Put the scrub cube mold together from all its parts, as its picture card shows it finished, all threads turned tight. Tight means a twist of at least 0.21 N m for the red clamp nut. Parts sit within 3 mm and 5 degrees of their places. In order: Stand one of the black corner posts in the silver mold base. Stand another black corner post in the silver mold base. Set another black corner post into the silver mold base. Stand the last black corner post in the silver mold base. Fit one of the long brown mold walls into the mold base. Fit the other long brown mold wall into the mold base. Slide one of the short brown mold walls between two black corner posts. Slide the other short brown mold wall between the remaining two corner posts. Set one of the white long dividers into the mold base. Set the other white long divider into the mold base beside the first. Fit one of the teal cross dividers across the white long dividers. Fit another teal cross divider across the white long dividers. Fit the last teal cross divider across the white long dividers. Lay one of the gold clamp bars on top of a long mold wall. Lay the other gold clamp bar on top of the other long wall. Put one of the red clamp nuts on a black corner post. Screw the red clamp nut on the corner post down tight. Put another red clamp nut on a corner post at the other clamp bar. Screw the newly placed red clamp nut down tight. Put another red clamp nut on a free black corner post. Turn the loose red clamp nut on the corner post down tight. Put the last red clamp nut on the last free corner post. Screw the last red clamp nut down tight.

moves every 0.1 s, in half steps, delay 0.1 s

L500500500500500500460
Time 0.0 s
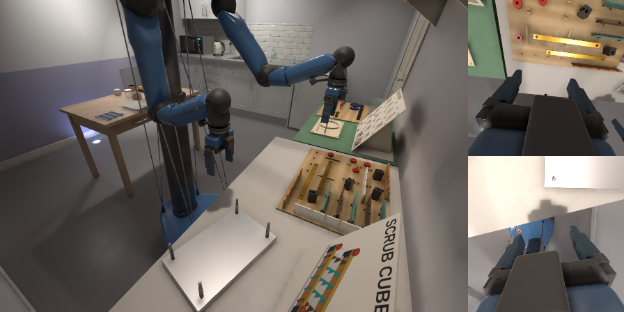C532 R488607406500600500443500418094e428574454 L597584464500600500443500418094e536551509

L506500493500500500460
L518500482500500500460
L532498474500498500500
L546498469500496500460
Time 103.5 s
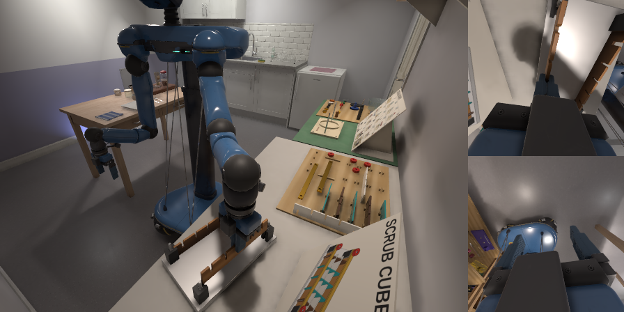C532 R337671478500600500410500543094e374638544 L502622339500600500432500573005e488578416

L500504500
L500506500
L500508500
L500510500
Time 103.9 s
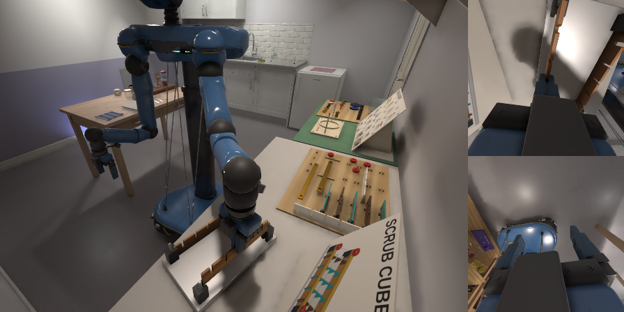C532 R337671478500600500410500543094e374638544 L502624339500600500432500573005e488579416

L500510500
L499510502
L499510502
L500510500
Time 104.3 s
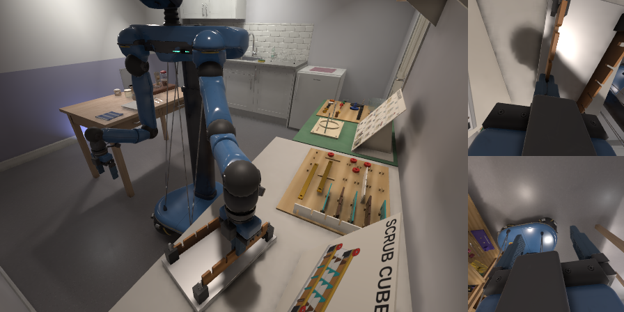C532 R337671478500600500410500543094e374638544 L502626339500600500432500573005e488580417

L500510500
L500510500
L500510500
L500510500
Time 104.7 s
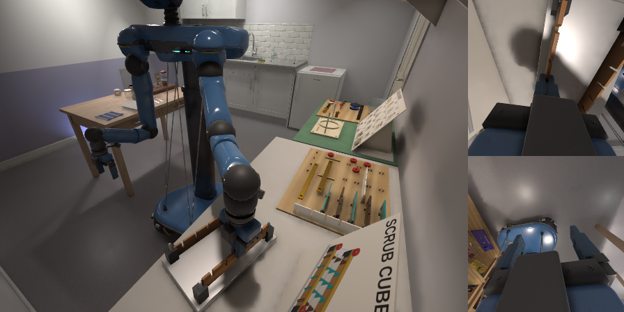C532 R337671478500600500410500543094e374638544 L502628339500600500432500573005e488580417

L499510502
L499510502
L500510500
L500508500
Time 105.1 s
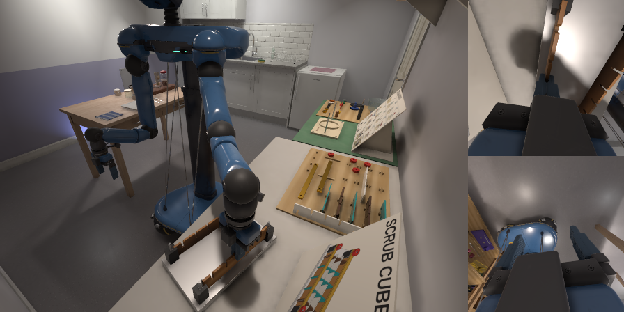C532 R337671478500600500410500543094e374638544 L502631339500600500431500573005e488581417

L500508500
L500508500
L500508500
hold
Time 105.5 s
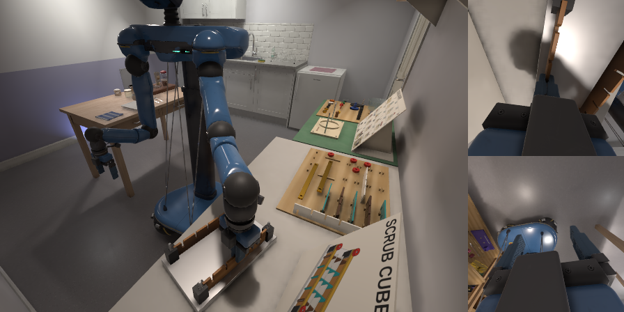C532 R337671478500600500410500543094e374638544 L502633339500600500432500573005e488581417

L500502500
hold
hold
L500500500500500500510
L500500500500500500508
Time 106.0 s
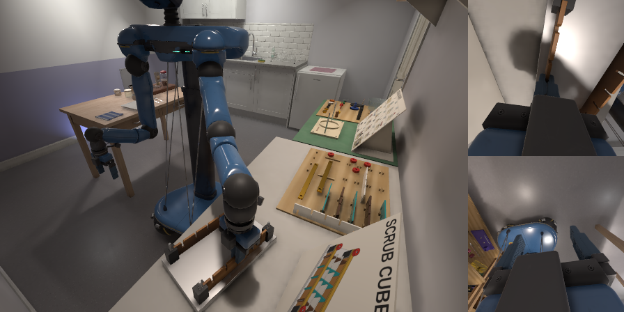C532 R337671478500600500410500543094e374638544 L502634339500600500432500573005e488581417

hold
hold
L500490500
L499474502
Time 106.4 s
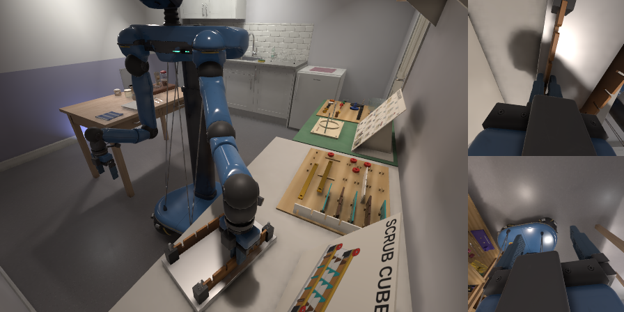C532 R337671478500600500410500543094e374638544 L502634339500600500432500573013e488581417

L501468502
L505474504
L521482508
L543490516500498500500
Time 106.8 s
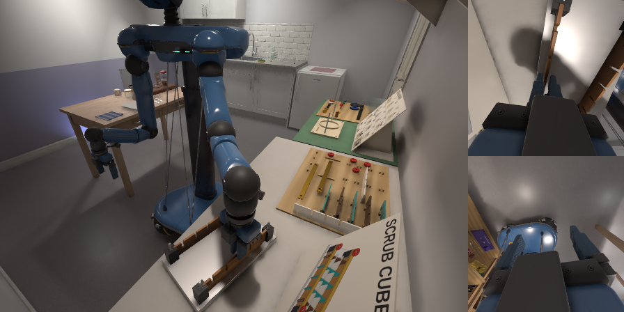C532 R337671478500600500410500543094e374638544 L503628339500600500432500573013e488581417

L565498529500496500500
L583500538500494500500
L592500543500492500500
L596500544500490500500
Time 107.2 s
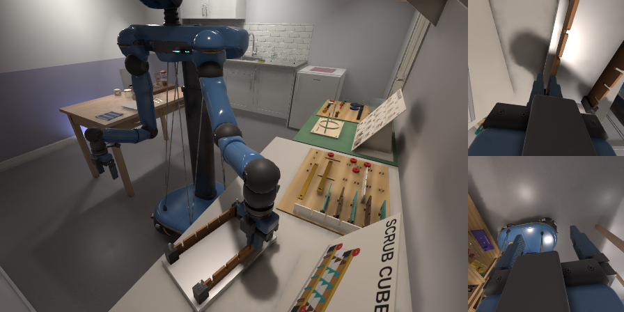C532 R337671478500600500410500543094e374638544 L516627345500600500430500571013e495585420

L595500546502490501500
L593498547500492500500
L592500549500492500500
L592500551501492498500
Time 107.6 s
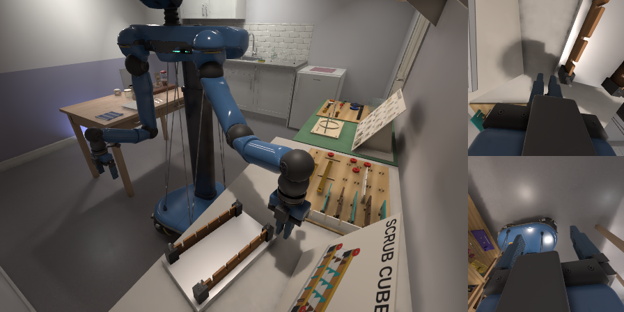C532 R337671478500600500410500543094e374638544 L535627353500600500425500566013e506587426

L590498550501492498500
L589500552500490500500
L589498554500490500500
L587498558502492501500
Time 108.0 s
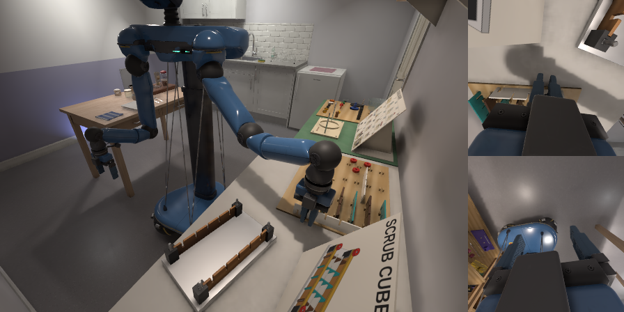C532 R337671478500600500410500543094e374638544 L555627364500600500421500562013e516588432

L587498560502492501500
L584500561501492498500
L583500561501492498500
L580498562500492500500
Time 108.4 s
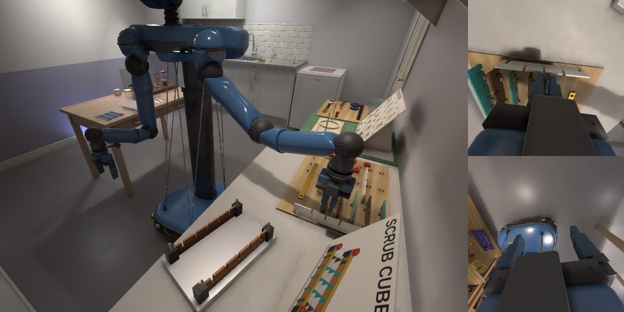C532 R337671478500600500410500543094e374638544 L577627379500600500417500556013e526586438

L568500555500492500500
L551506541
L532508526
L515506513
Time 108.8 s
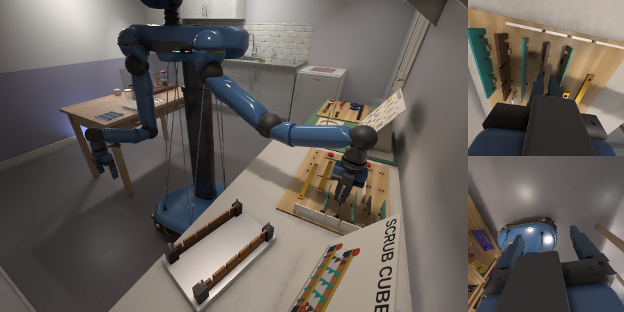C532 R337671478500600500410500543094e374638544 L592628390499600500414499551013e534583444

L505504505
hold
L500500500
hold
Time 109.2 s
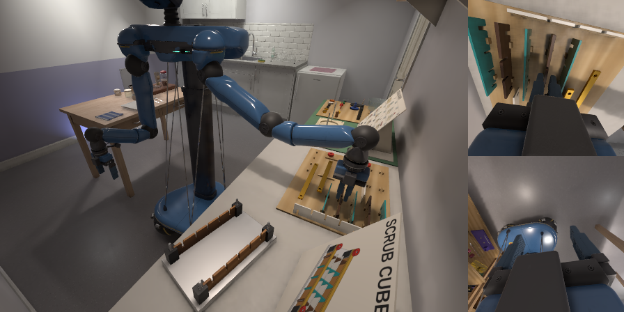C532 R337671478500600500410500543094e374638544 L594629392500600500414500551013e535583445

hold
L500510500
L502520501498498499500
L499526502
L500526500
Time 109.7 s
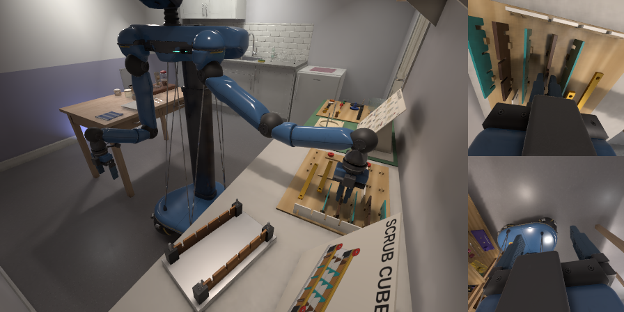C532 R337671478500600500410500543094e374638544 L594631392500600500414500551013e535584445

L500524500
L500520500
L500514500
hold
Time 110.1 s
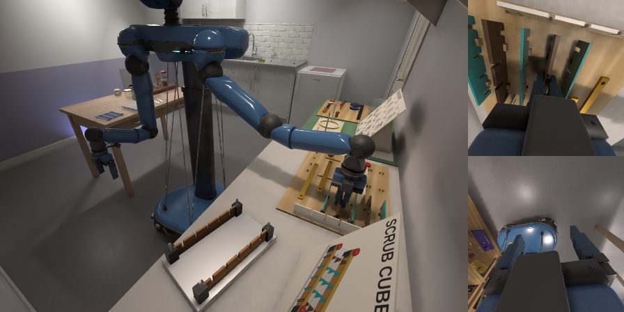C532 R337671478500600500410500543094e374638544 L594637392500600500414500550013e534585445

hold
L500500500500500500487
hold
hold
hold
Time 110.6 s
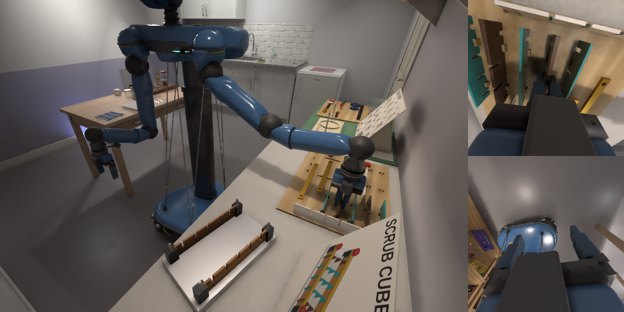C532 R337671478500600500410500543094e374638544 L594638392500600500414500550011e534585445

hold
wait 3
R500496500 L500496500
R500488500e500488500 L500486500e498492501
R500476500e500474500 L500474500e498478501
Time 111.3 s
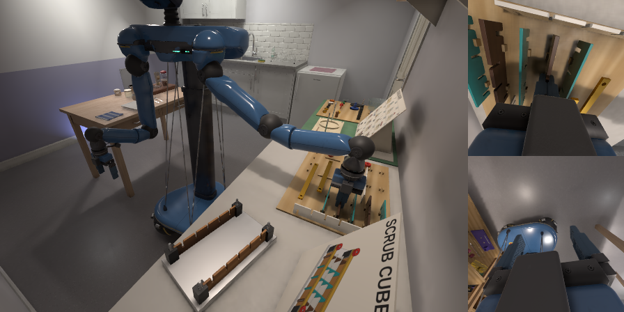C532 R337671478500600500410500543094e374638544 L594637392500600500414500551005e534585445

R500464500e500464500 L499462502e500466500
R499454502e499460498 L499454502e500462500
R500450500e499460498 L500450500e500460500
R500456500e499460498 L500456500e500460500
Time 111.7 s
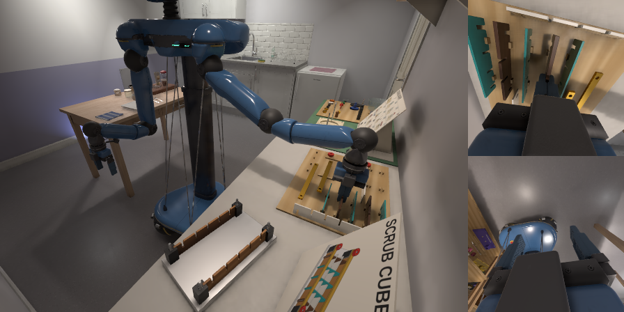C532 R337663478500600500410500543094e374631544 L594629392500600500414500550005e534579445

R500460500e500460500 L500460500e500460500
R499462502e500460500 L500460500e500460500
R499460502e500460500 L500458500e500462500
R500460500e500460500 L500460500e500462500
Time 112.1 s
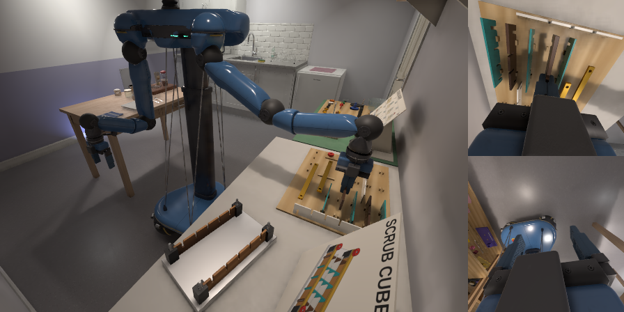C532 R337653478500600500410500543094e374622544 L594620392500600500414500550005e534569445

R500460500e500460500 L500460500e500462500
R500460500e500460500 L500460500e500462500
R500460500e500460500 L500458500e500460500
R500460500e500460500 L500460500e500462500
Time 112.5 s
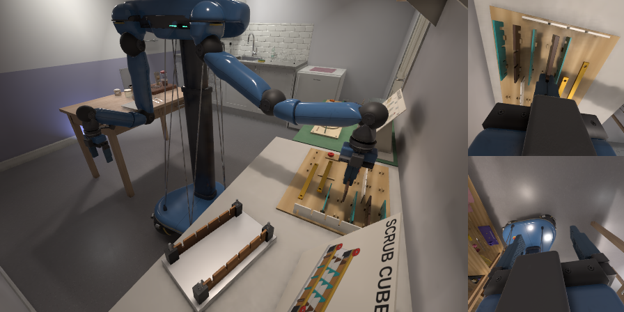C532 R337644478500600500410500543094e374613544 L594611392500600499414500550005e534560445

R500460500e500460500 L499460502e500462500
R500460500e500460500 L499460502e500462500
R499464502e501460502 L500464500e500462500
R499476502e503462505 L500474500e498464499
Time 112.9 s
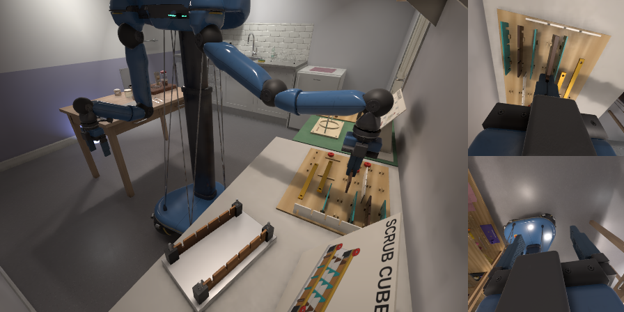C532 R337636478500600500410500543094e374604544 L594602392500600500414500550005e534552445

R500488500e501478502 L500488500
hold
hold
R500498500
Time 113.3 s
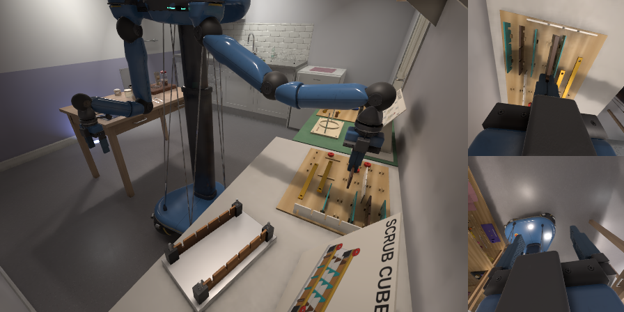C532 R337633478500600500410500543094e374599544 L594599392500600500414500550005e534547445

hold
hold
L487500496
L469504491500496500500
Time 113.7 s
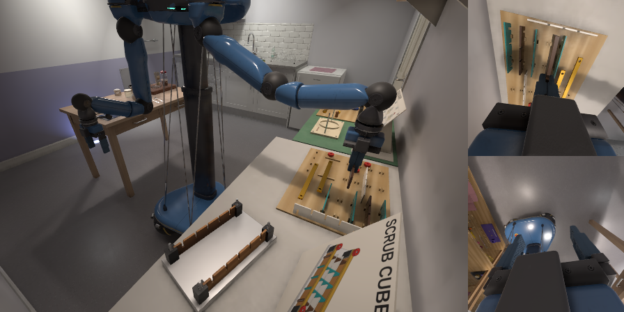C532 R337632478500600500410500543094e374599544 L594599392500600500414500550005e534547445

L448512485500484500500
L427516479500472500500
L410518472500462500500
L404520471500456500500
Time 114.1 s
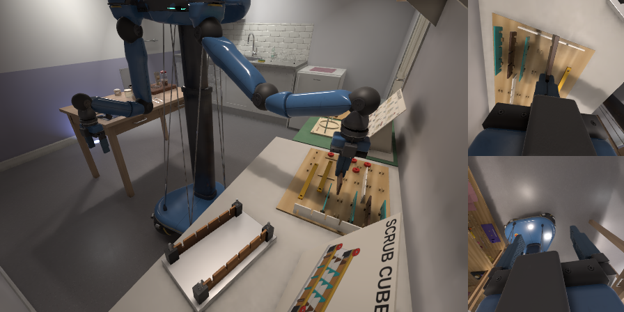C532 R337632478500600500410500543094e374599544 L580602388501600499407501537005e527556445

L402522472501454502500
L402522472501454502500
L402522470499454502500
L400522472499454502500
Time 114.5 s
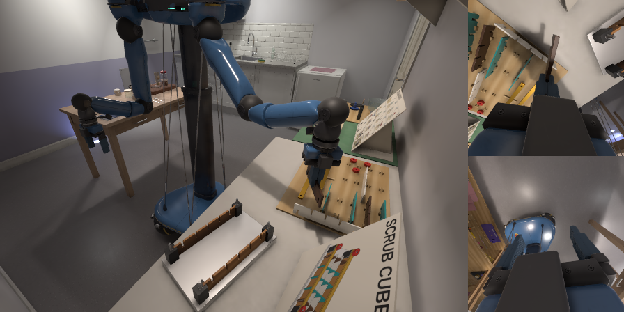C532 R337632478500600500410500543094e374599544 L559607382500600500400500502005e515567445

L402520472500454500500
L402522470500454500500
L402522470499454502500
L402520470499454502500
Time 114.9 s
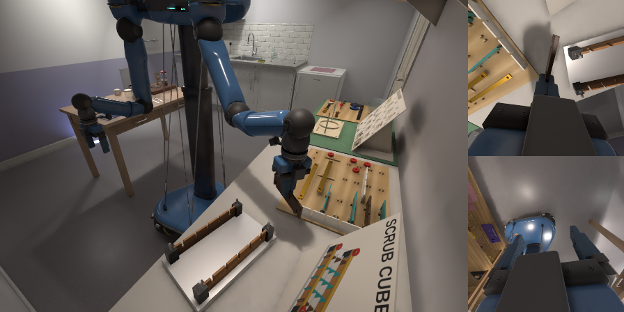C532 R337632478500600500410500543094e374599544 L537612375500600500405500468005e503573444

L402520472500454500500
L404520471500454500500
L415520476499464502500
L433516481499476502500
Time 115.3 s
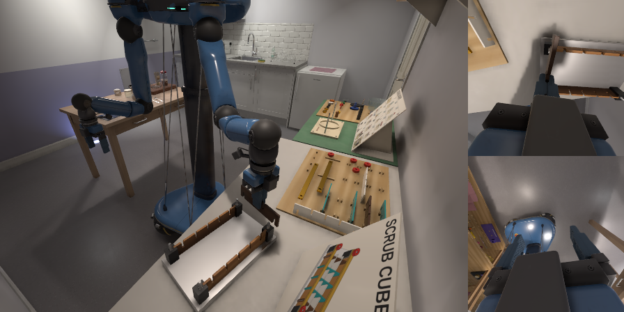C532 R337632478500600500410500543094e374599544 L518616370501600500420500440005e492576443

L458516488499486502500
L479518494
L492516498500500500500
L498512499
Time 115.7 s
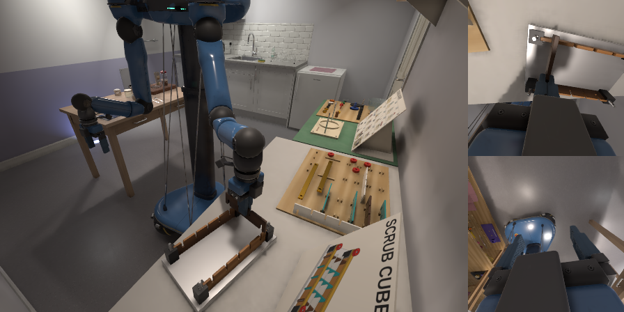C532 R337632478500600500410500543094e374599544 L507621367500600500427500431005e488577443

L500506500
hold
hold
hold
L502502499
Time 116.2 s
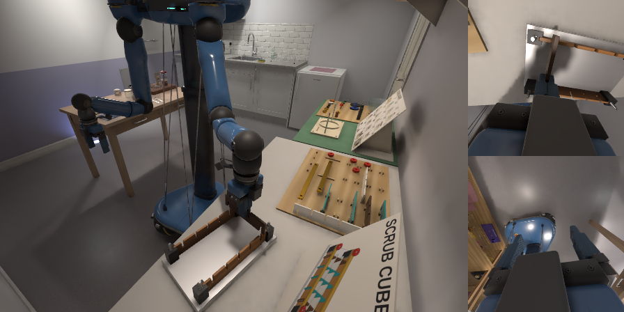C532 R337632478500600500410500543094e374599544 L507622367500600500427500431005e488577443

L503508497498500499500
L501510498
L500508500
L500506500
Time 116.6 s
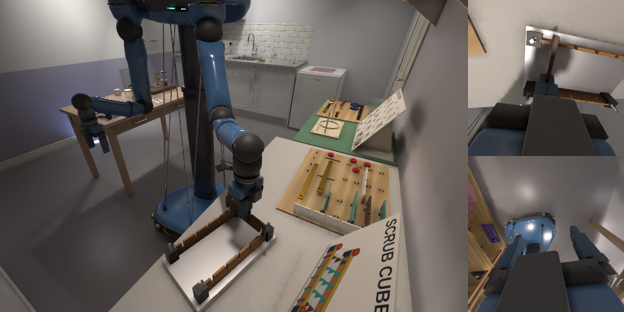C532 R337632478500600500410500543094e374599544 L507623366500600499427500431005e488577443

L500504500
L500504500
L500504500
L499506502
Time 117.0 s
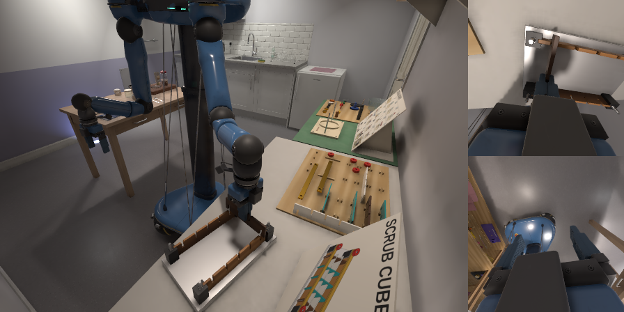C532 R337632478500600500410500543094e374599544 L507625366500600499427500431005e488578443

L499508502
L500510500
L500510500
L500510500
